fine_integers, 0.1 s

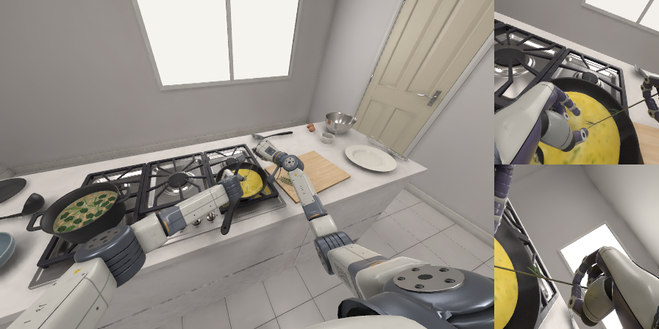R 741 -324 132, 77 0 -64, 56 50 66, 0, tips 16 36 106, 20 48 107, 6 45 63, -10 43 56, -22 42 51. L 656 -206 88, 34 -69 -64, -86 -50 9, 12, tips 15 -27 124, 15 -66 125, 6 -43 74, -10 -40 66, -21 -39 60. Base. Camera 130 -31 613, 72 -28 -63, -37 -93 0
74096,-32441,13216,11624,20198,5427,0,1650,3582,10586,2043,4797,10693,650,4530,6267,-1005,4329,5552,-2186,4168,5093,65589,-20640,8805,21676,-11792,9457,1248,1484,-2733,12439,1512,-6613,12513,644,-4350,7398,-989,-3993,6597,-2128,-3909,5982,0,0,0

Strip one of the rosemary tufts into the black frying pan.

74096,-32456,13214,11624,20198,5431,0,1778,4142,10319,2068,4264,10331,652,4533,6259,-1037,4276,5561,-2128,4105,5089,66073,-21633,7906,21319,-11476,8720,1215,1460,-2742,12409,1495,-6646,12517,635,-4353,7346,-994,-4002,6537,-2129,-3922,5912,1,8,-1
